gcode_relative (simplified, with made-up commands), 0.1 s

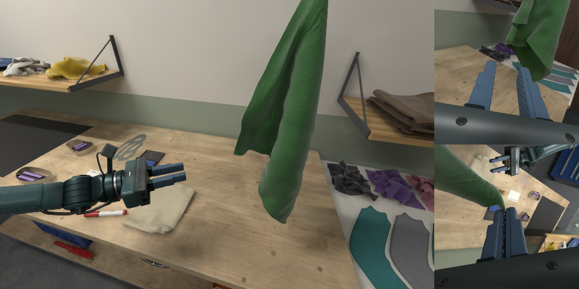R 452 -143 1259, -8 64 -76, -43 67 61, 2. L 434 91 903, 31 -95 0, -95 -31 0, 26. Base. Head 0 34. Camera 118 0 1200, 83 0 -56, 0 -100 0

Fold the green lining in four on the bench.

T1 G91 G1 X0.0 Y0.0 Z0.0 A0.0 B0.0 C0.0 S0.0
